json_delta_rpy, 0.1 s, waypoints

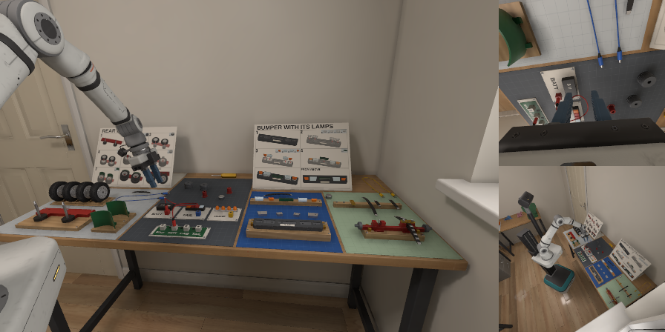R 408 476 101, 23 -13 -96, 61 79 4, 32. Base. Camera 366 -408 425, 42 85 -32, 89 -46 -4

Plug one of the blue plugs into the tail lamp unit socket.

{"arm": {"position": {"x": 3.7, "y": 50.0, "z": -31.7}, "rotation": {"roll": -13.1, "pitch": -13.5, "yaw": 10.8}}, "base": {"forward": -0.7, "left": 0.0, "turn_left": 0.0}}
